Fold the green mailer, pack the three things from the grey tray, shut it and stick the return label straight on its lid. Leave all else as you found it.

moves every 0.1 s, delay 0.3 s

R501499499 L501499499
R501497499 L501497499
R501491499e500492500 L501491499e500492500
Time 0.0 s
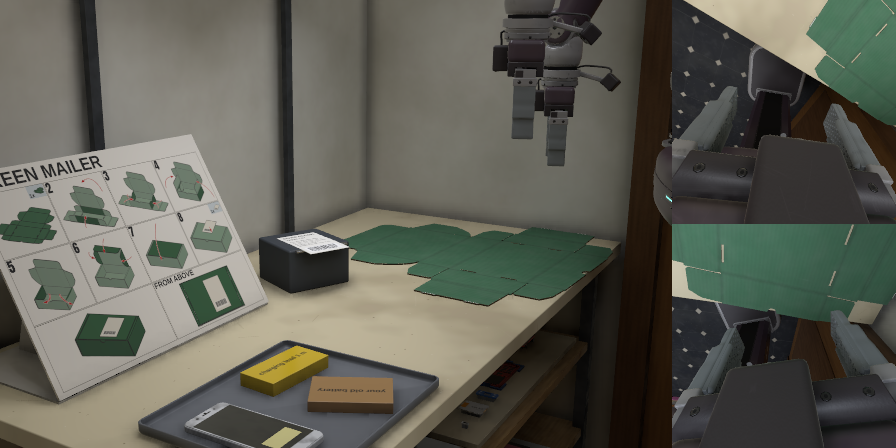C513 R596560624500600500522500598094e631448597 L566538555500600500522500598094e608446512

R500483499e499483501 L500484499e499483500
R500477499e500478500 L500477499e500478500
R501472499e504477497 L501473499e502478498
R501474499e503478498 L501474499e502478498
R501478499e500479500 L501477499e500478500
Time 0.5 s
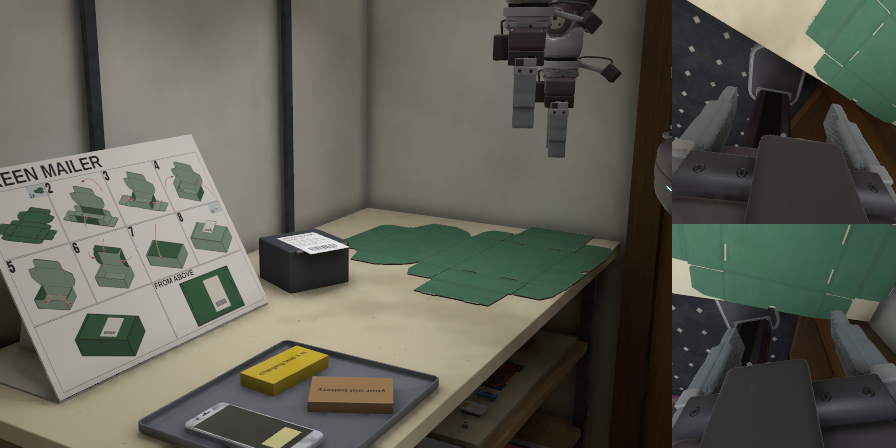C513 R596555624500600500522500598094e631445597 L566533555500600500522500598094e608443512

R500479499e499479501 L501479499e499479500
R500478500e500478500 L500478499e500479500
R501479499e499479500 L500479499e500479500
R501479499e500479500 L500479499e500479500
R501480499e499480501 L501481499e499480501
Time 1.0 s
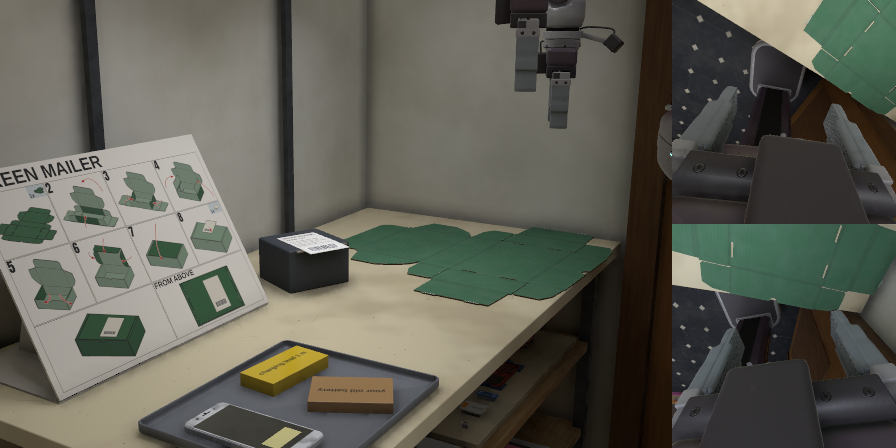C513 R596542624500600500522500598094e632433597 L566520555500600500522500598094e608431511

R500486499e496482503 L501486499e498481502
hold
hold
hold
hold
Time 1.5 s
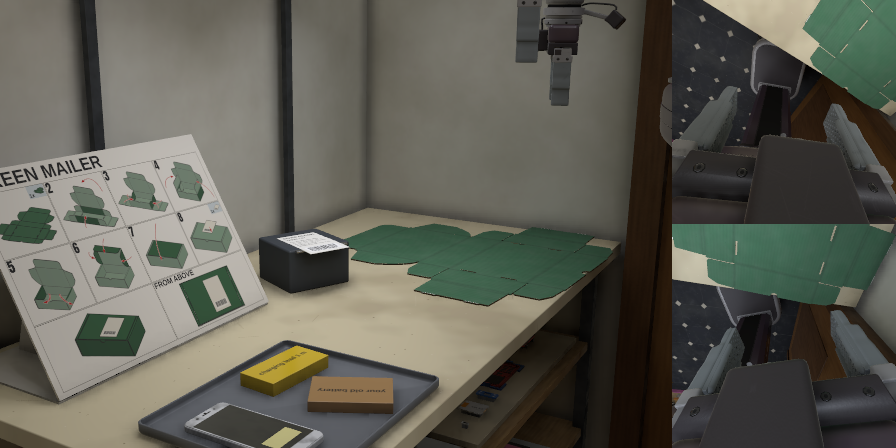C513 R596534624500600500522500598094e631422598 L566511555500600500522500598094e607420512

hold
B500500498
B501502490
B502506476
B503510461
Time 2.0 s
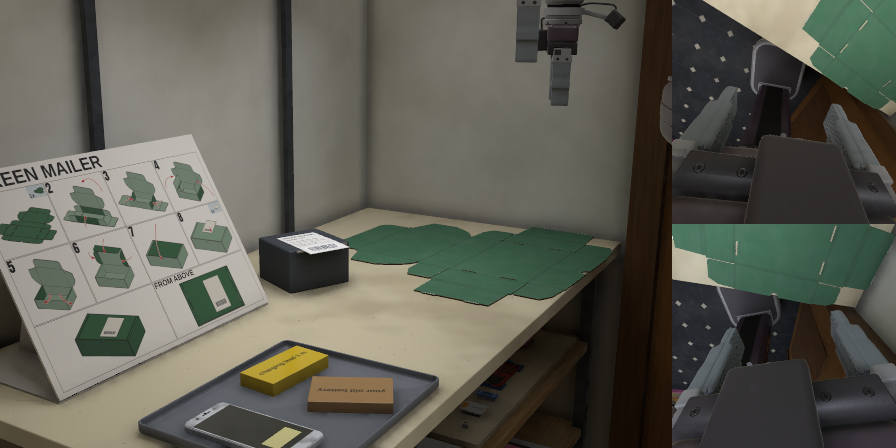C513 R596534624500600500522500598094e631422598 L566511555500600500522500598094e608420512

B504513447
B505515437
B505517430
B506518427
B506518426
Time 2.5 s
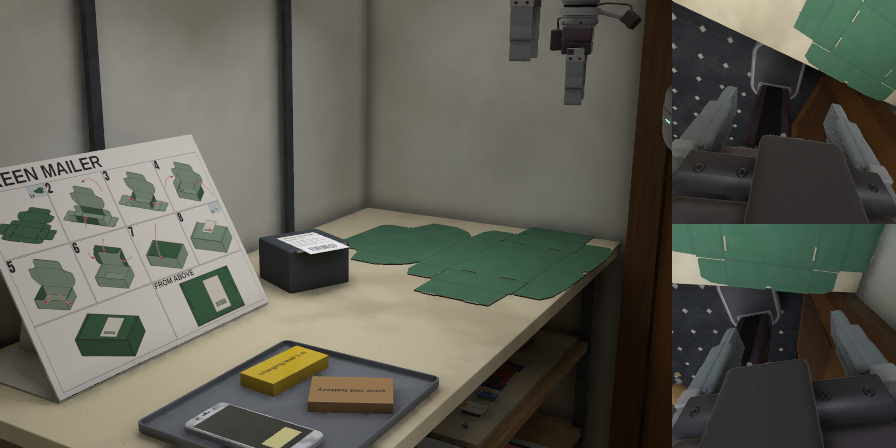C513 R606534626500600500534500594094e635422596 L567511562500600500534500594094e603420513

B506517429
R500499499 B505515437
B504513447
B502510460
B501506474
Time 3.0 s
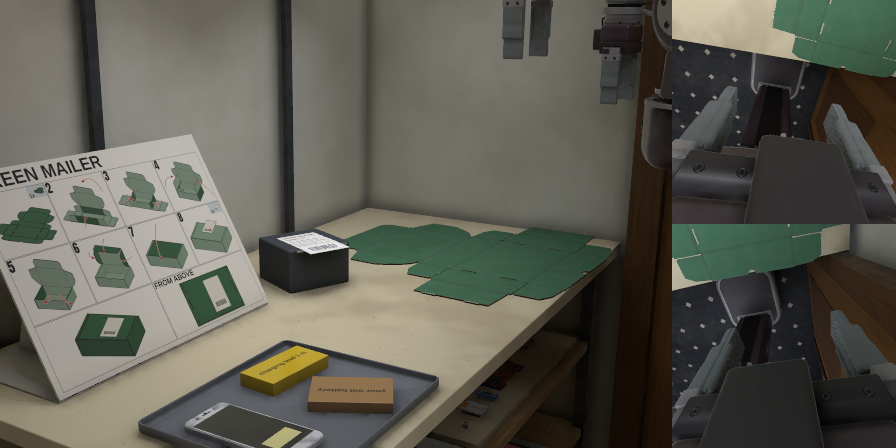C513 R625534627500600500557500582094e646422590 L571511575500600500558500582094e594420519

hold
hold
hold
hold
hold
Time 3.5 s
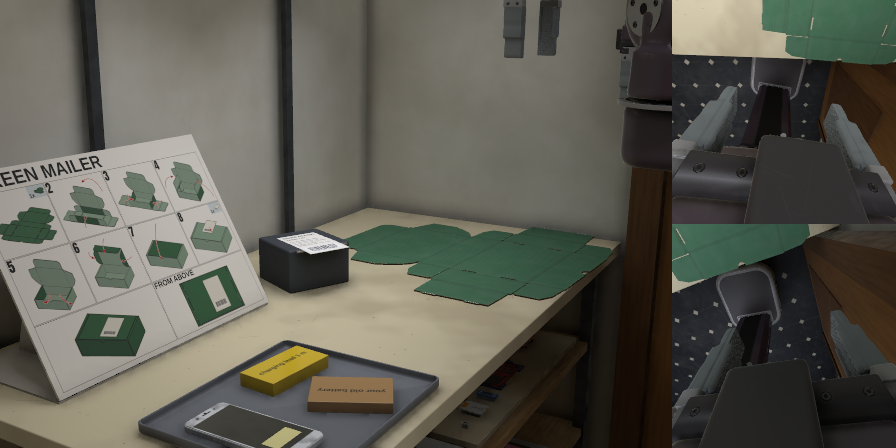C513 R633533626500600500566500576094e651422586 L574511580500600500566500575094e590420522

R499500499500500500460 L499502499500500500460
R493508506500499500460 L497513503500499500460
R486518515500499500460 L494528509500499500460
R477529525500498500460 L490544515500498500460
R471536531500498500460 L487554519501498500460
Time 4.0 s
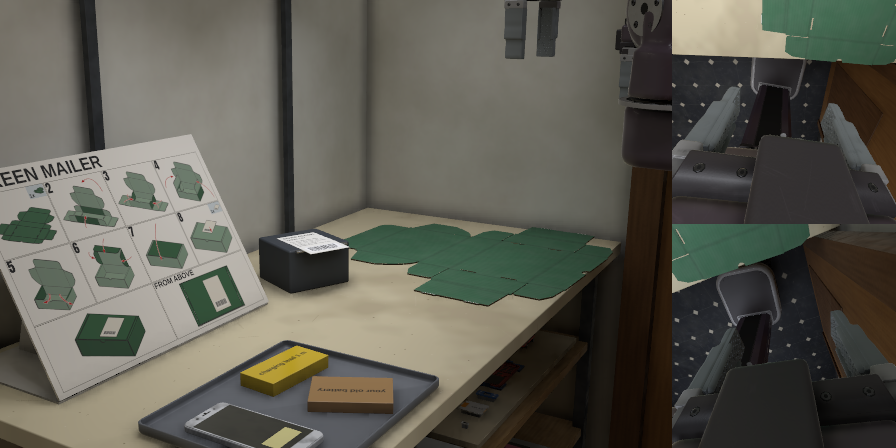C513 R632535627500600500565500576064e650423588 L573514580500600500565500576058e589421524

R468540533501497500475 L486560520501497500476
R468540533501497501500 L487560520501497500500
R469539532501497501500 L487559519501497501500
R469539531501497501500 L487559518502497501500
R470540531 L488560518
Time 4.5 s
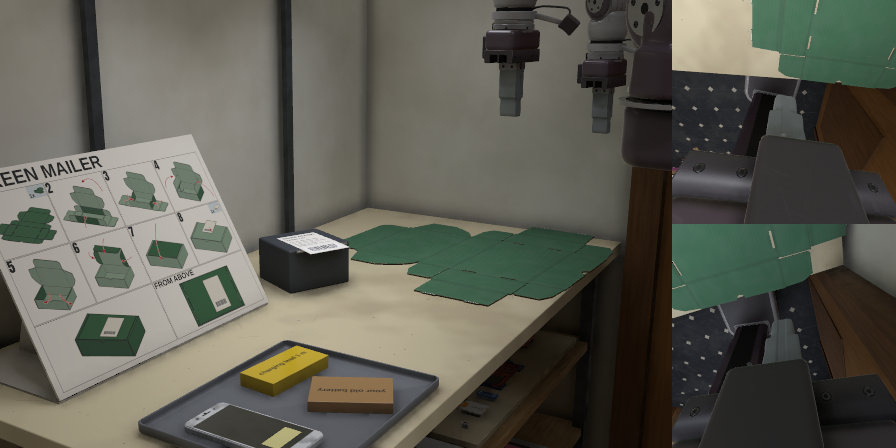C513 R618554643501600499562500579000e636438610 L567542590501600499562500579000e581435544

R471543529502498501500 L489560517501498500500
R476548525502498501500 L490562514501497500500
R481550519501498501500 L492561511
R489548511 L495557506
R494543505 L498549503
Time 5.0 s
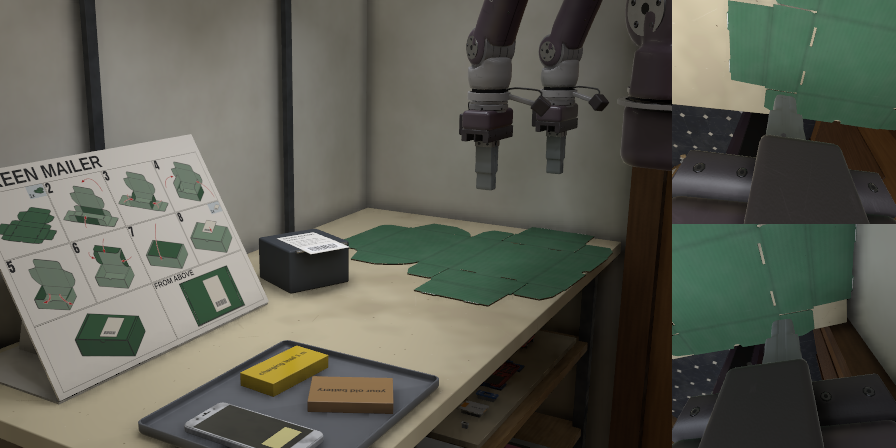C513 R603577659501600499558500581000e623462625 L561574600501600499558501581000e574460562

R498532501 L500536500
R500521499 L500524499
R500510499 L500511499
R500503499 L500503499
R500499499501500500500
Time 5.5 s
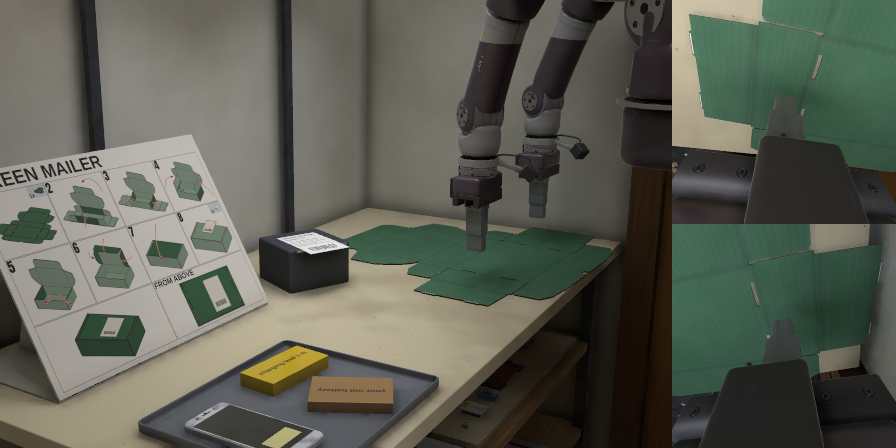C513 R600596662500600499557500582000e620479630 L560596602501600499558500582000e571478568

hold
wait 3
R500498498
R501497497 L500498498
hold
R500498499
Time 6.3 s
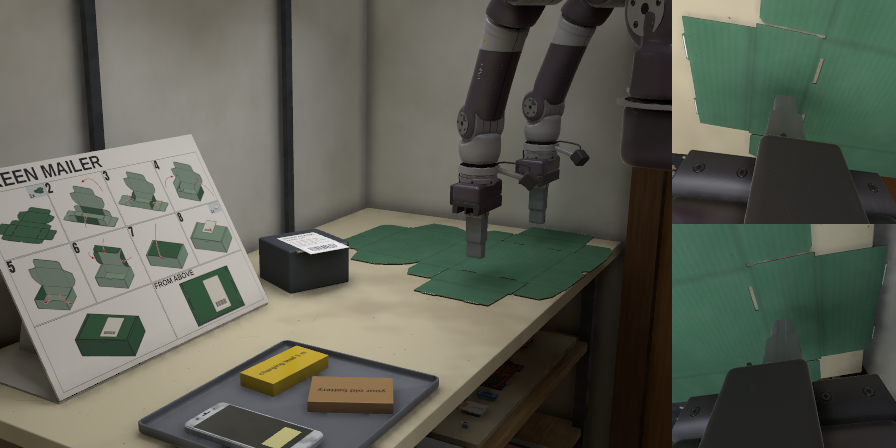C513 R600598662500600500557500582000e620481631 L560598603500600500558500582000e571481568

hold
hold
R500507500 L500507501
R499515502 L499514502500500501500
R499518501 L499517502
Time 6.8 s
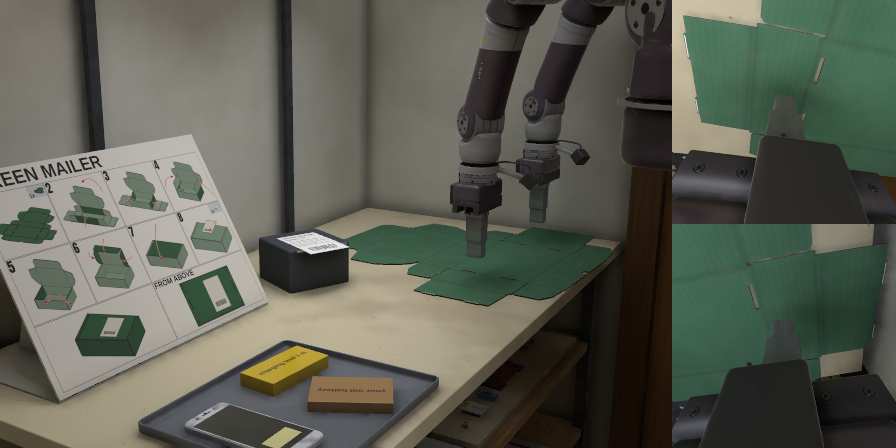C513 R600598662500600500557500582000e620481631 L560598602500600500558500582000e571481568

R500516500 L499515501
R500512499 L500512499
R500508498 L500509498
R500506498 L500507498
R500505499 L500505498
